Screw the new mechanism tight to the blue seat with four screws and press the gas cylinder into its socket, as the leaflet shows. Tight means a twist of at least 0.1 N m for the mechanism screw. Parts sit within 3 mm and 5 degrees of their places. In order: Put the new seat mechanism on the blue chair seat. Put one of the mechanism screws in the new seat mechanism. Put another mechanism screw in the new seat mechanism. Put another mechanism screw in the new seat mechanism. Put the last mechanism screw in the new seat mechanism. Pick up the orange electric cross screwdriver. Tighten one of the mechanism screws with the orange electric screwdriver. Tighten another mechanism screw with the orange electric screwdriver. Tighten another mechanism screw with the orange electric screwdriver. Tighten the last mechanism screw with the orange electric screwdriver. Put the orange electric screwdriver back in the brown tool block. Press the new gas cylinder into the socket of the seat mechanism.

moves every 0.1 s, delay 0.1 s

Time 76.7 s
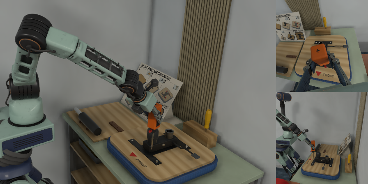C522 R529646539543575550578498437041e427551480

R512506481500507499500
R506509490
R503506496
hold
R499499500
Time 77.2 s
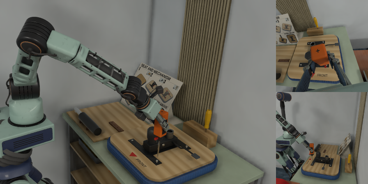C522 R534649532547575547572497431041e429553479

hold
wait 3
R499498500
hold
hold
hold
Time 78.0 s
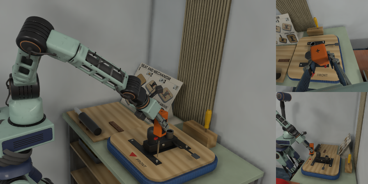C522 R534649532547575546572497431041e429553479

R500504499
R500509499
R500509500
R499506500
R499504499
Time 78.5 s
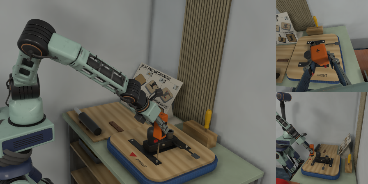C522 R534652532547575547572497431041e430555478

R500504499
R499504500
R499504499
R498506499
R499507498
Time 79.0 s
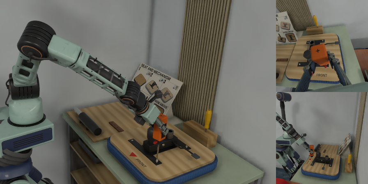C522 R534654532548574547572497431041e430556477

hold
R499507499
hold
hold
R500507500
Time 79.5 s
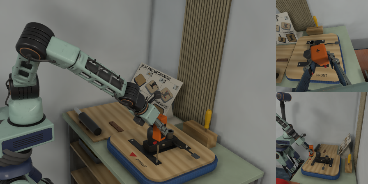C522 R533654531548573548572497431041e430557476

hold
R500507500
hold
R500507499
hold
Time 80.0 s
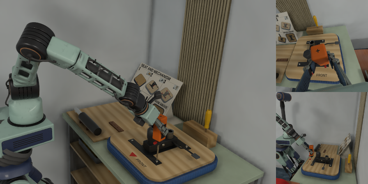C522 R533654531548574548572497431041e430557476

hold
R499507500
hold
hold
R500507499
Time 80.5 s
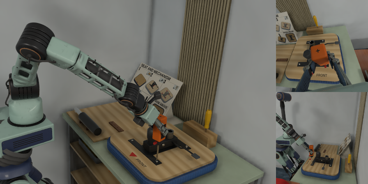C522 R533654531548573548572497431041e430557476

hold
hold
R500507500
hold
hold
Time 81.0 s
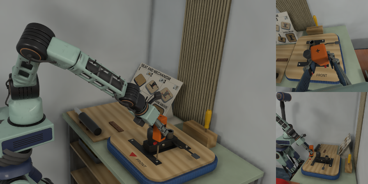C522 R533655531548574548572497431041e430557476

hold
R499507499
hold
hold
hold
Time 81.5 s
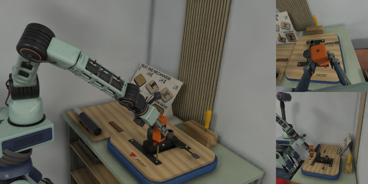C522 R533655531548574548572497431041e430557476

hold
R499507499
hold
hold
hold
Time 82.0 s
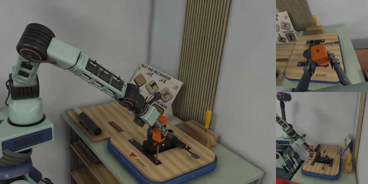C522 R533655531548574548572497431041e430557476

hold
hold
hold
hold
hold
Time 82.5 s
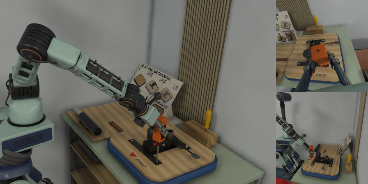C522 R533655531548574548573496432041e431557476

R500505499
R500503499
R501501499
R501500500
R501499500
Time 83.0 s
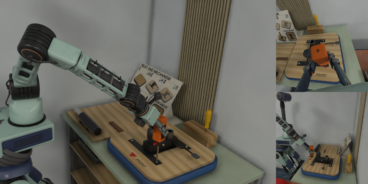C522 R533655532547574548574496433041e431557476

R501498500
hold
hold
R500498500500500501500
R500498500500498500500
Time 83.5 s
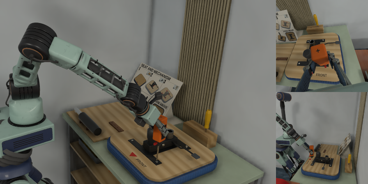C522 R534655532547575548574497433041e431557476

R500498500500497500500
R499497500500497500500
R499496500
R500495499
R501489500
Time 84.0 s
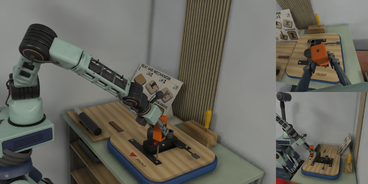C522 R534654532544575549576497435041e431558476

R503482503
R512477511
R523475520
R531476527500501500500
R535479530500502499500
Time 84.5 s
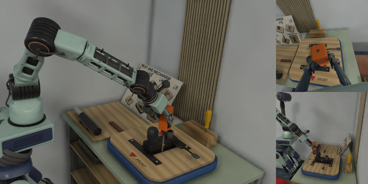C522 R541643538544575549576497435041e434554481

R538485532500502499500
R539490533500502499500
R540498533500502499500
R538504532500502499500
R533514528500502499500
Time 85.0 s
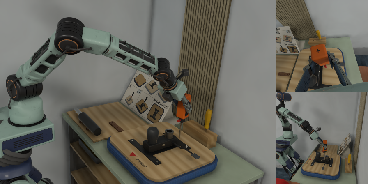C522 R562638556546575548574497433041e451555496

R527521522500502499500
R516522512
R506519504
R500511499
R499503499
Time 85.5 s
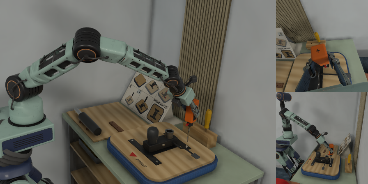C522 R572647565548574548573497432041e463563504

hold
hold
R500504499
R500508499
R499509500
R499506500
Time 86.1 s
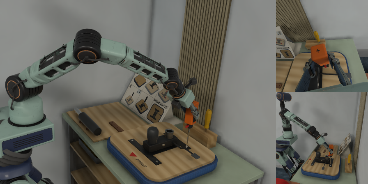C522 R572649564548574548573497432041e464565504

R500504499
R500503499
R499504500
R499504500
R499504499
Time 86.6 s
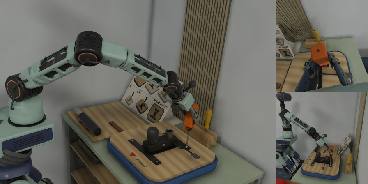C522 R572652564548574548573497432041e465566503

R499506499
R499506499
hold
hold
hold
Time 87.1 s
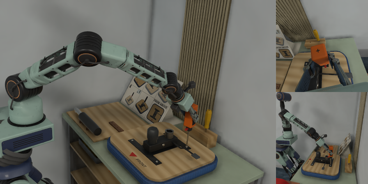C522 R572653564548573548573496432041e465566503

R499507499
hold
hold
hold
hold
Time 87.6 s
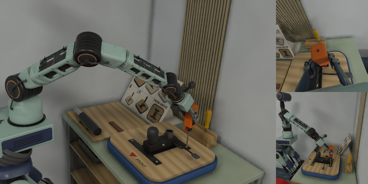C522 R572653564548573548573496432041e465567503

R500507500
hold
hold
R499507499
hold
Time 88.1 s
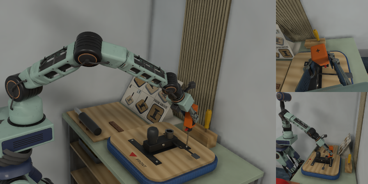C522 R572653564548573548573496432041e465567503

hold
hold
R500507500
hold
hold
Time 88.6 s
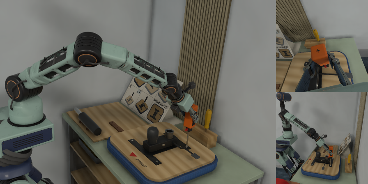C522 R572653564548573548573496432041e465567503

R499507499
hold
hold
R500507500
hold
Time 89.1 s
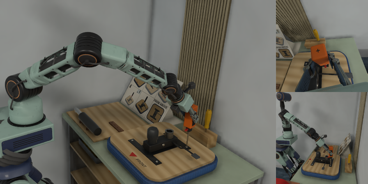C522 R572653564548573548573497432041e465567502

R499508499
hold
hold
hold
hold
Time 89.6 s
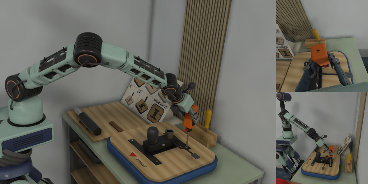C522 R572653564548573548573496432041e465567502

hold
hold
R500507500
hold
hold
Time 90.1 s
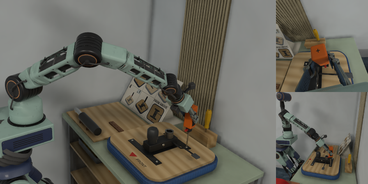C522 R572654564548573548573497432041e465567503

hold
hold
R500504499
R500502500
R500501500
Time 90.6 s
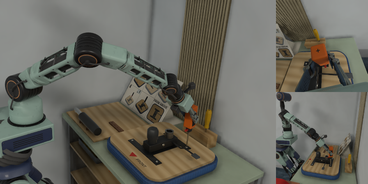C522 R572654564548573548574496432041e465567502

R500500500
hold
hold
R500499500500500501500
R500499500500497500500
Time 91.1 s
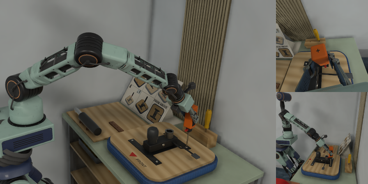C522 R572654564548574548574496433041e465567503

R500499500500497500500
R500498500500497500500
R500497500
R500494500
R500488501
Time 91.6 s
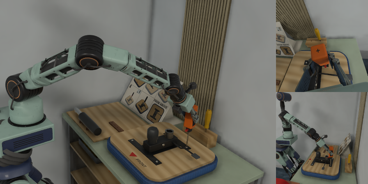C522 R572654564545574550577496436041e466569502

R500484503
R504484513500502500500
R509487524500504500500
R513492537500505500500
R515495543500507500500
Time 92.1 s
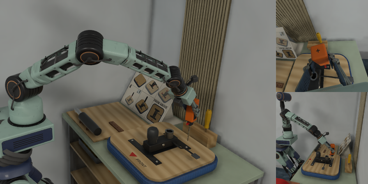C522 R574647570546574549575497434041e466565507

R516497546500508499500
R516497547500508499500
R516498546500507500500
R517497547500507499500
R517498546500508499500
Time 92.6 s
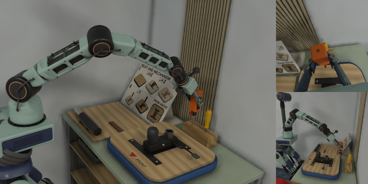C522 R583645595552574543566498425041e472566532

R516498546500508499500
R515501542500507499500
R513503535500507499500
R508506522
R504509512
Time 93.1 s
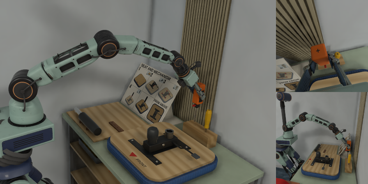C522 R591645619558573536555498417041e474575557

R502506502
hold
hold
hold
R500505499
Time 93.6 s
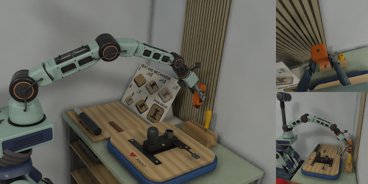C522 R592647622559573536554498416041e475578560

R500509499
R500511499
R500509500
R499508500
R499509500
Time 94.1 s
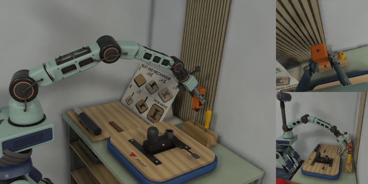C522 R593652622559573536554498416041e476580560

R499516499
R500522500
R500523500
R500520500
R499516500
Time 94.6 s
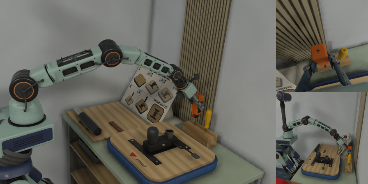C522 R593663622558573536554498416041e478584560

R500510500
R499505499
hold
hold
R500498500
hold
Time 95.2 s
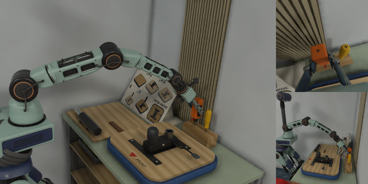C522 R593667622559573536554498416041e478587561

R500499500500500500530
R500500500
hold
hold
hold
